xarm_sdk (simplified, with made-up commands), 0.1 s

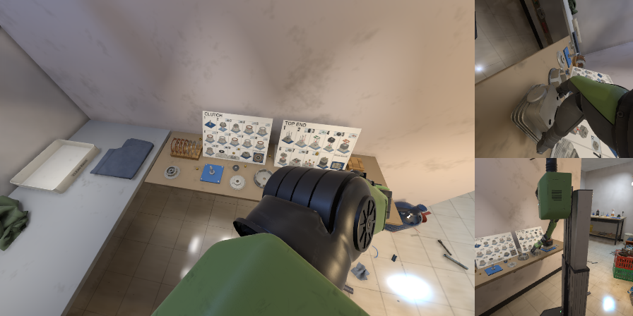R 131 -572 51, 32 -47 -82, 82 57 0, 96, tips 15 -12 123, 24 105 124, 6 106 126, -10 40 66. Base. Head -49 54. Camera 98 -55 872, 38 -44 -81, -75 -66 0
arm.set_servo_cartesian([131.0, -571.5, 51.4, 179.8, 34.8, 124.4])
arm.set_gripper_position(850)
arm.move_thumb(15.2, -12.2, 123.0)
arm.move_index(23.9, 105.4, 124.3)
arm.move_middle(6.5, 105.8, 125.8)
arm.move_ring(-9.7, 39.9, 65.8)
base.move(0.0, 0.0, 0.0)
head.move(-48.7, 54.4)

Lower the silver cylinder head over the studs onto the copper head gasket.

arm.set_servo_cartesian([131.0, -571.4, 51.2, 179.7, 34.7, 124.5])
arm.set_gripper_position(827)
arm.move_thumb(15.2, -3.2, 124.0)
arm.move_index(23.9, 97.4, 125.3)
arm.move_middle(6.5, 101.8, 124.8)
arm.move_ring(-9.7, 39.5, 66.0)
head.move(-48.6, 54.4)
